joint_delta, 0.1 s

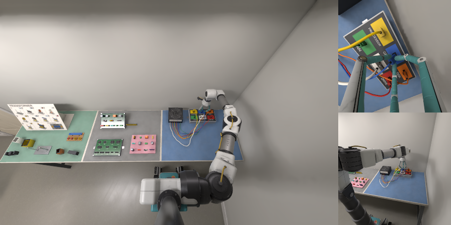R joints 77 34 -104 35 -79 67 -121, 697 -358 86, 4 -1 -100, 53 -85 3, 14, tips 0 -17 199, 6 3 196, -15 8 199. Torso joints 546. Base. Camera 41 -10 1201, 49 0 -87, -1 -100 0

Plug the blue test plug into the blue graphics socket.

R496501504500498481475486t499515495i492496497m518483491 B500500500
